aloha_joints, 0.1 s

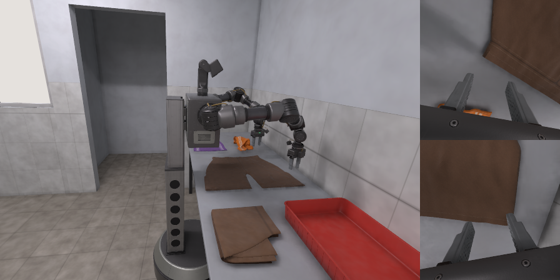R joints 100 7 -127 67 -60 23 -137, 630 -152 114, 0 0 -100, 94 33 0, 51. L joints 104 31 -125 95 -62 9 82, 549 282 115, 0 0 -100, -94 -33 0, 51. Torso joints 757. Base. Camera -98 -1209 638, 16 94 -30, 99 -16 4
[1.810, 0.547, -2.177, 1.661, -1.079, 0.161, 1.430, 0.46, 1.747, 0.123, -2.221, 1.171, -1.045, 0.395, -2.384, 0.46, 0.757, 0.000, 0.000, 0.000]

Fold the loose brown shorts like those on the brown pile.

[1.771, 0.503, -2.198, 1.625, -1.037, 0.148, 1.286, 0.41, 1.685, 0.096, -2.254, 1.005, -1.038, 0.442, -2.333, 0.41, 0.756, 0.000, 0.000, 0.000]
